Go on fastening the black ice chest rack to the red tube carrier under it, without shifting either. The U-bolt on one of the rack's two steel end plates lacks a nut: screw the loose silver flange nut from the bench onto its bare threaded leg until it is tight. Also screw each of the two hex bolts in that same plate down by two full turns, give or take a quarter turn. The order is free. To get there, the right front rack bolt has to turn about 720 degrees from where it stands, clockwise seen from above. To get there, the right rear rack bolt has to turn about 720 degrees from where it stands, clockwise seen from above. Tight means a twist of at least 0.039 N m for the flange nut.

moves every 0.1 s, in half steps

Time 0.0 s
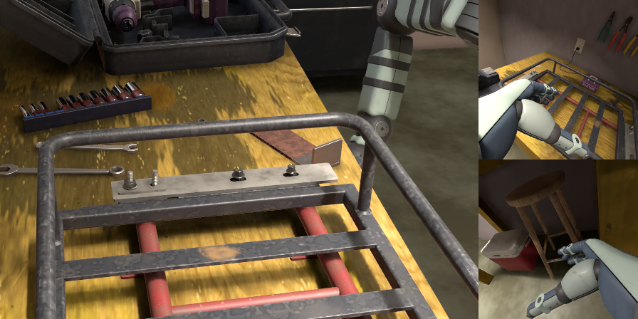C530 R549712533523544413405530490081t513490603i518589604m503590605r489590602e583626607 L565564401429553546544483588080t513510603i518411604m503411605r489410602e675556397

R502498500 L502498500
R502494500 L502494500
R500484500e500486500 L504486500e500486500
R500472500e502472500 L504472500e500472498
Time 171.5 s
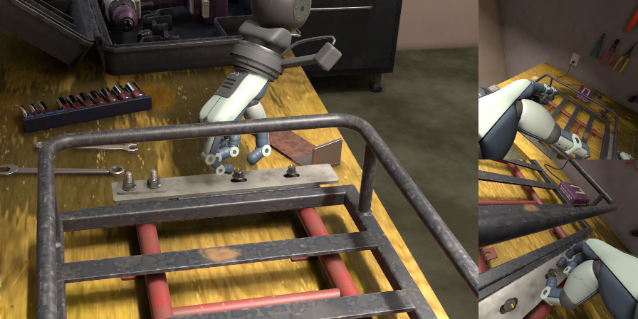C530 R508622456518597484417506445011t514523590i515556592m505537562r492534555e563525500 L565531400429553546544483588080t513510603i518411604m503411605r489410602e675523397

R500510504500500500500
hold
R502498502
hold
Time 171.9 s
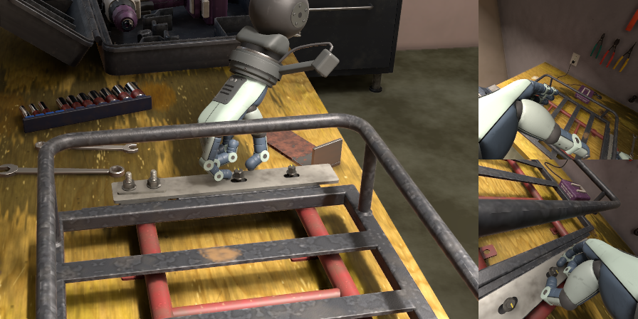C530 R508624456518597484417506445011t514523590i515556592m505537562r492534555e562526500 L565531400429553546544483588080t513510603i518411604m503411605r489410602e675523397

hold
R500502502
hold
R502502502
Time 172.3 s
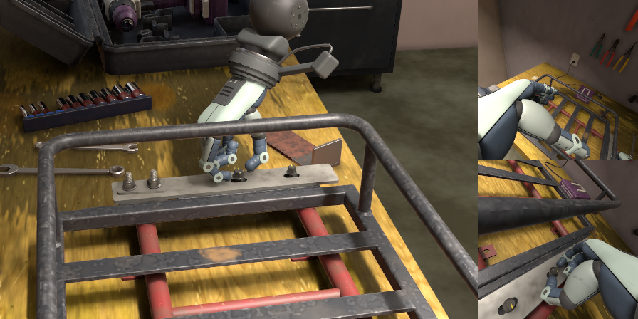C530 R508625456518597484417506445011t514523590i515556592m505537562r491534555e562526499 L565532400429553546544483588080t513510603i518411604m503411605r489410602e675523397

R502504502
R502504502
R502502502
R502504502
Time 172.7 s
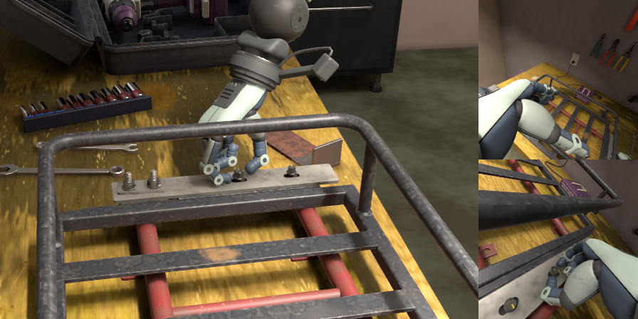C530 R508625456518597484417506445011t514523590i515556592m505537562r492534555e562527499 L565532400429553546544483588080t513510603i518411604m503411605r489410602e675523397

R502504504
R500502504
R500498502
R502498502
hold
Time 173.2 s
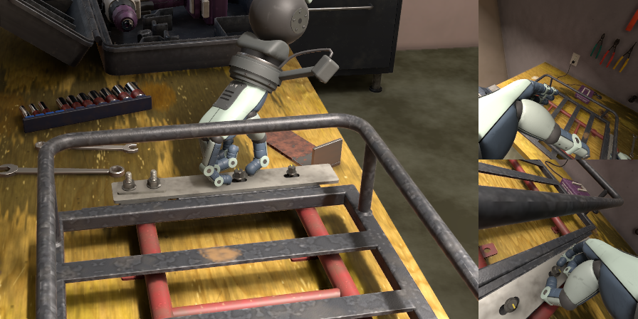C530 R508626456518597484417506445011t514523590i515556592m505537562r491534555e562527499 L565532400429553546544483588080t513510603i518411604m503411605r489410602e675523397

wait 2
Ri500499500
R500498502500494500500t500501500
R500498502500482500500
R500498504500472500500
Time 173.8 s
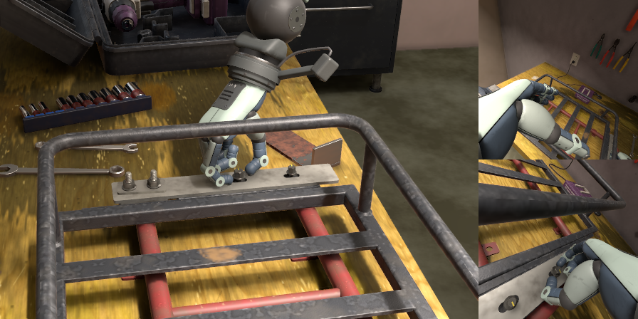C530 R508626455519597486420506440010t514523590i515556592m505537562r491534555e560527500 L565532400429553546544483588080t513510603i518411604m503411605r489410602e675523397

R498496504500466500500
R498496502500464500500
R500496500500464500500
R500494500500462500500
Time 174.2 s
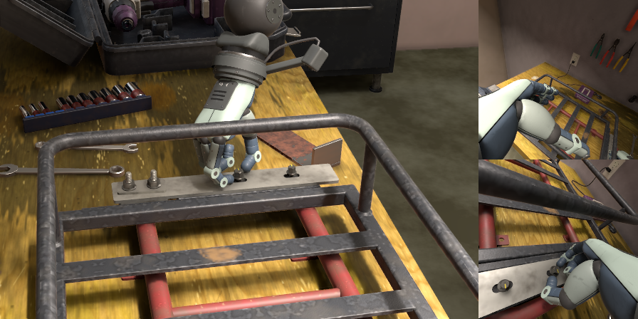C530 R507625456522597492439507421010t514523590i515555592m505537562r492534555e555530503 L565531400429553546544483588080t513510603i518411604m503411605r489410602e675523397

R500494500500462498500
R500494502500464498500
R500496502500464500500
R502496502500462500500
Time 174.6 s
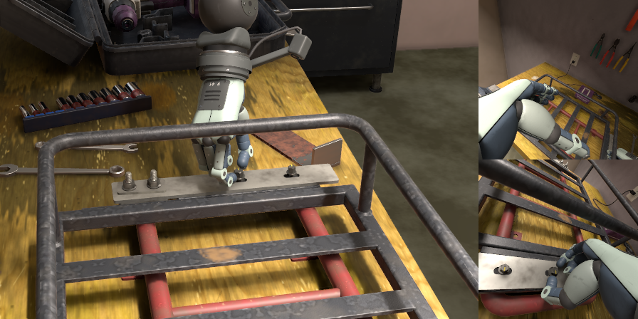C530 R507624455524597499464508407010t514523590i515555592m505537562r491534555e550535506 L565531400429553546544483588080t513510603i518411604m503411605r489410602e675523397

R502496502500462500500
R502496500500466500500
R500498500500472500500
R502498500500482500500
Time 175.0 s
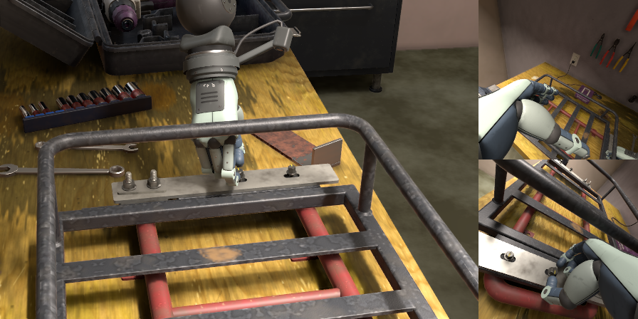C530 R507624455523597505487508401010t514523590i515555592m505537562r491534555e545541508 L565531400429553546544483588080t513510603i518411604m503411605r489410602e675523397

R502498502
hold
R504498502500500500500
hold
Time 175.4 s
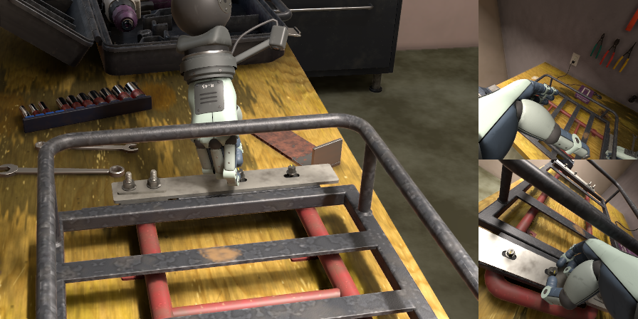C530 R507624455523597506493508401010t514523590i515555592m505537562r492534555e544542508 L565531400429553546544483588080t513510603i518411604m503411605r489410602e675523397

hold
hold
R502500500
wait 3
Rt500503500i500497500
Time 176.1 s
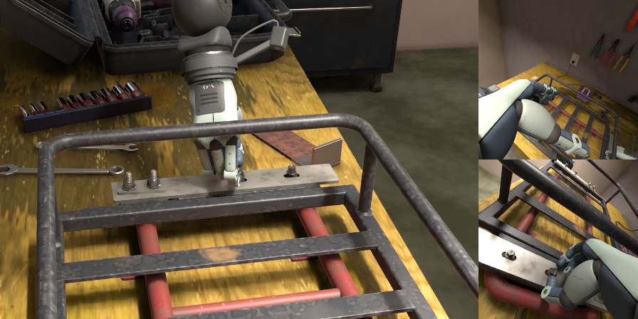C530 R507624455523597506493508401010t514524590i515555592m505537562r492534555e545542508 L565531400429553546544483588080t513510603i518411604m503411605r489410602e675523397

Rt500504500i500495500
hold
R502498500t500503500i501495500
Ri501495500
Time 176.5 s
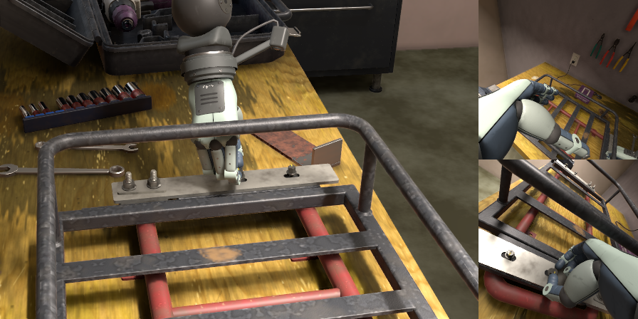C530 R507624455523597506493508401003t514528591i515550592m505537562r492534555e545542508 L565531400429553546544483588080t513510603i518411604m503411605r489410602e675523397

Rt500502500i501495500
Rt500499500i500495500
Rt500502498i500496498
Rm500500499r500500499
Rt501505498i501495497m500500498r500500498
Rt501505498
Rt500506498i501494497m500500498
